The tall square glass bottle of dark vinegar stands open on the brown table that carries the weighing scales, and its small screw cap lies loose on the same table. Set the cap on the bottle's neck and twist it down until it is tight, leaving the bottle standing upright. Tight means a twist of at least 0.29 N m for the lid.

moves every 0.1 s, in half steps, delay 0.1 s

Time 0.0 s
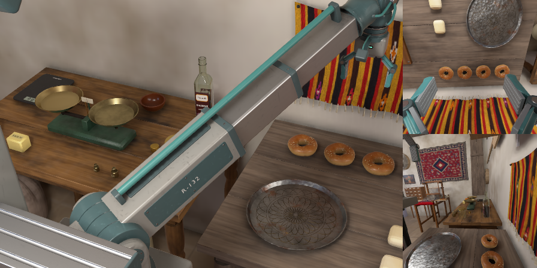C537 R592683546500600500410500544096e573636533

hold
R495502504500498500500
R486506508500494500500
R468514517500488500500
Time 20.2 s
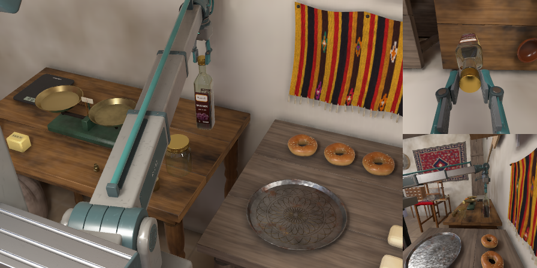C537 R487729668500600500407500538032e482675644

hold
R498504501500502500500
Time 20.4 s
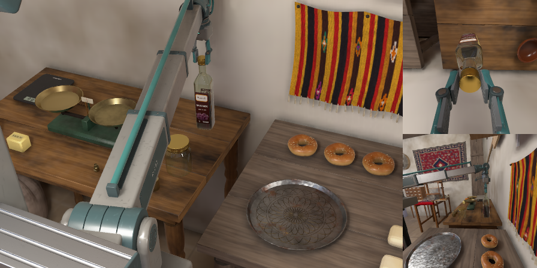C537 R487729668500600500407500538032e482675644

R498510501500506500500
R500516500500510500500
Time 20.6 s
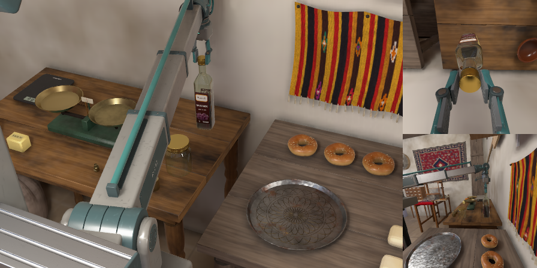C537 R487729668500600500408500539032e482675644

R500520500500516500500
R501522502500520500500
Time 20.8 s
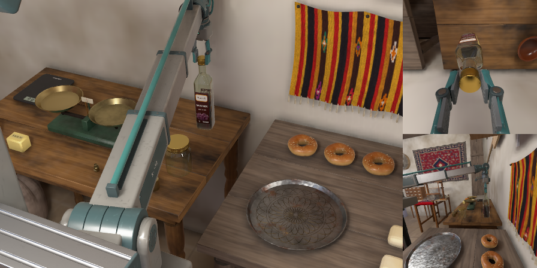C537 R487729668500600500409500541032e482676644

R499524503498526501500
R499524503498530501500
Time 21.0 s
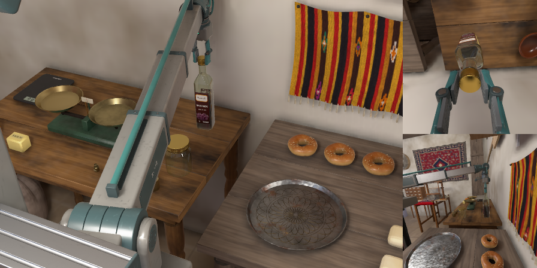C537 R487729668500600501412500548032e482676644

R499526503498536501500
R498526501498540501500
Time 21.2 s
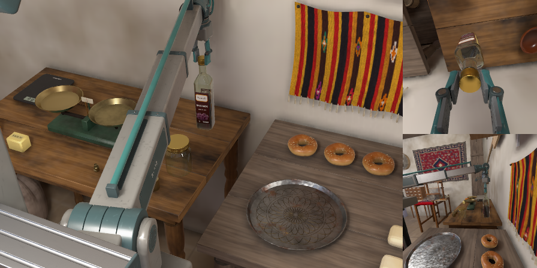C537 R487729668500600501417500556032e482676644

R498526501498544501500
R498526501498546501500
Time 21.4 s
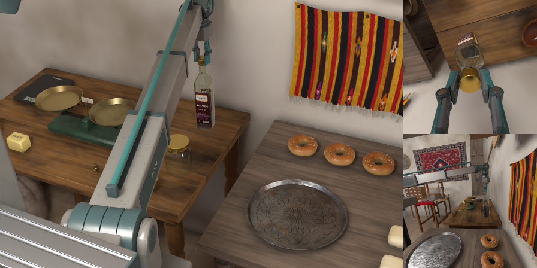C537 R487729668500600501423500563032e482676644

R499528503498548501500
R499526503498550501500
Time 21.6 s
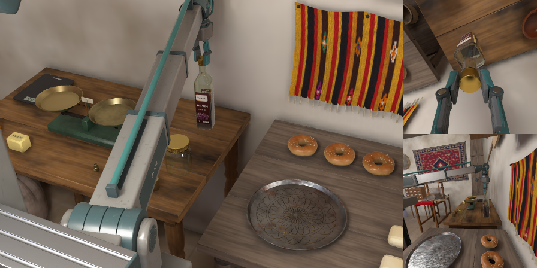C537 R487729668500600501434500575032e482676644

R499526503498550501500
R498526501498550501500
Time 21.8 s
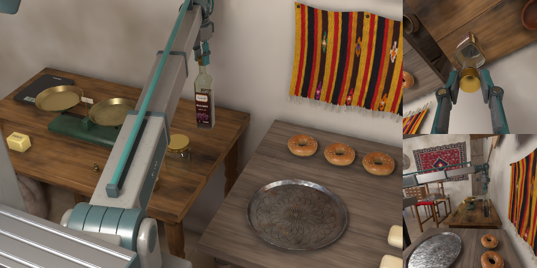C537 R487729668500600501446500584032e482676644

R498528501498548501500
R498526501498548501500
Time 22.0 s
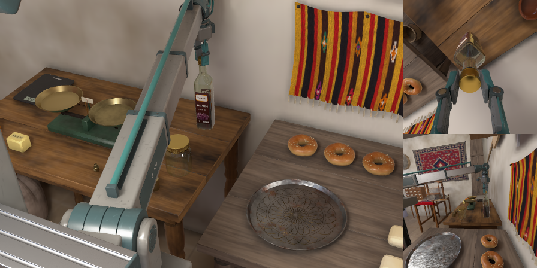C537 R487730668500600501458499591032e482676644

R498526501498550501500
R499528503498544501500
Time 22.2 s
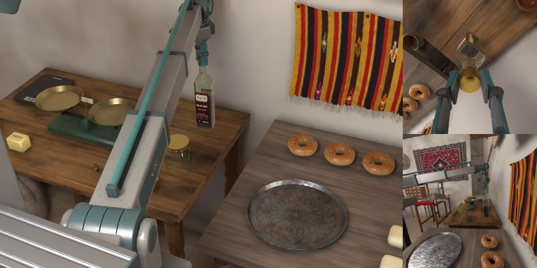C537 R487730668500600500470500596032e482676644

R499526503498536501500
R499524503498526501500
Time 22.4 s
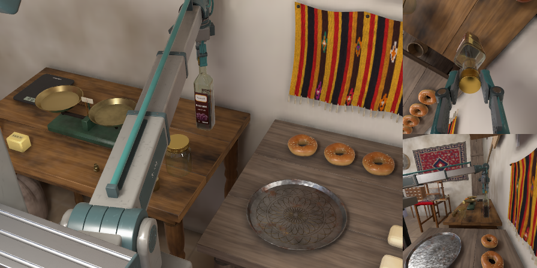C537 R487731668500600500482500598032e482677644

R499520503500520500500
R499520503500516500500
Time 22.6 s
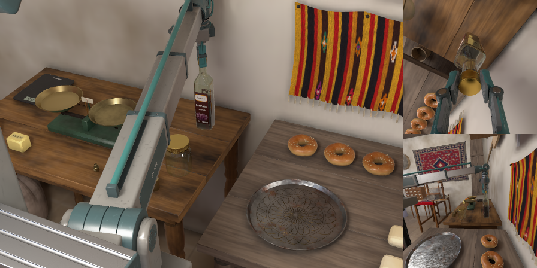C537 R487731668500600500488500599031e482677644

R499522503500516500500
R500524504500522500500
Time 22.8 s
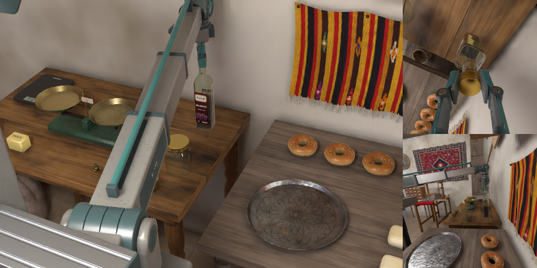C537 R486731668500600500490500600031e482677644

R500524504500534500500
R502526504500538500500
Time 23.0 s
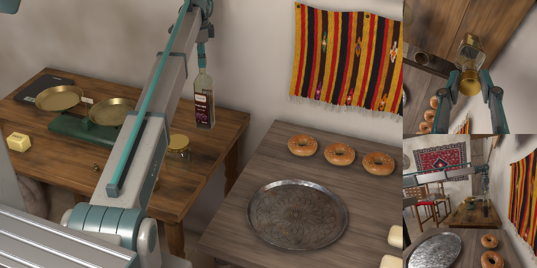C537 R486731668500600500499500600031e482677644

R502526504500532500500
R502526504500526500500
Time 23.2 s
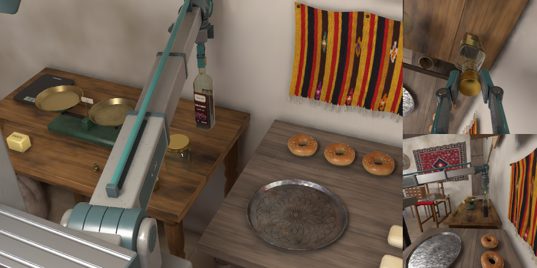C537 R486731668501600500509500600031e481678644

R502526504500520500500
R502504504500494500500
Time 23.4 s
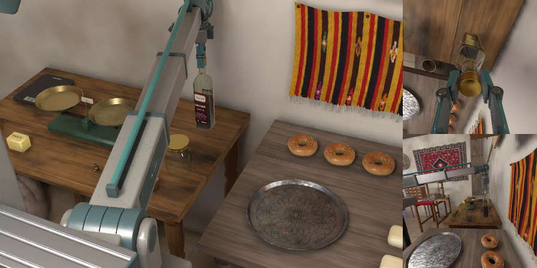C537 R486731668501600500513500599031e481678644

hold
hold
